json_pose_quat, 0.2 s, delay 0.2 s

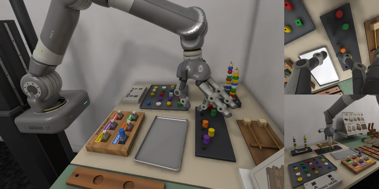R 680 3 86, 5 -4 -100, 84 -54 6, 27, tips 0 -26 176, 30 125 156, 0 24 178, -30 125 157. Base. Camera 606 -521 391, -20 88 -43, 98 17 -11
{"arm": {"position": [0.680, 0.003, 0.086], "rotation": [0.031, 0.878, 0.477, 0.010], "gripper": 0.027, "thumb": [0.000, -0.026, 0.176], "index": [0.030, 0.125, 0.156], "middle": [0.000, 0.024, 0.178], "ring": [-0.030, 0.125, 0.157]}, "base": [0.000, 0.000, 0.000]}

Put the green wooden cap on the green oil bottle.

{"arm": {"position": [0.748, 0.038, 0.080], "rotation": [0.022, 0.649, 0.760, 0.025], "thumb": [0.000, -0.025, 0.175], "index": [0.030, 0.125, 0.157], "ring": [-0.030, 0.124, 0.157]}}
